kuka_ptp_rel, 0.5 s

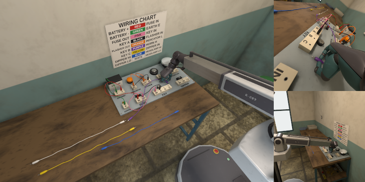R joints -3 75 276 35 -82 -94, 741 139 12, -10 -5 -99, -4 100 -5, 0, tips 17 37 104, 19 58 103, 7 32 73, -8 28 66, -16 31 57. Torso joints 704. Base. Camera 90 646 841, 61 -23 -76, -38 -92 -3

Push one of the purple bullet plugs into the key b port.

PTP_REL {A1 3.12, A2 -0.98, A3 -1.0, A4 2.26, A5 1.84, A6 21.28}
SET_middle({middle_x 0.1, middle_y 1.4, middle_z -2.9})
SET_ring({ring_x -0.8, ring_y 1.3, ring_z -2.5})
